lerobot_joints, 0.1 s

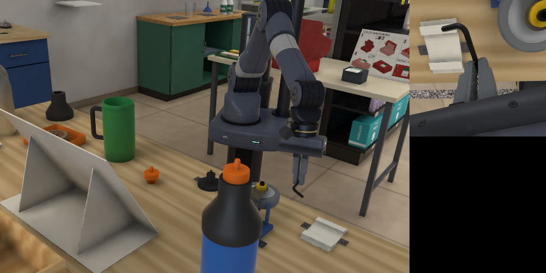R joints -26 49 62 -2 59 39, 600 264 924, 17 6 -98, -20 -98 -9, 5. Torso joints 478. Base. Camera 1564 264 1438, -88 -24 -40, -28 96 5
{"j1.pos": -26.5, "j2.pos": 49.4, "j3.pos": 61.7, "j4.pos": -1.6, "j5.pos": 58.6, "j6.pos": 39.2, "grip.pos": 5, "t1.pos": 478.4, "forward.pos": 0.0, "left.pos": 0.0, "turn_left.pos": 0.0}

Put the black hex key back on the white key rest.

{"j1.pos": -23.7, "j2.pos": 49.8, "j3.pos": 65.1, "j4.pos": 13.7, "j5.pos": 49.5, "j6.pos": 35.3, "grip.pos": 0, "t1.pos": 478.4, "forward.pos": -0.1, "left.pos": 0.3, "turn_left.pos": 0.0}
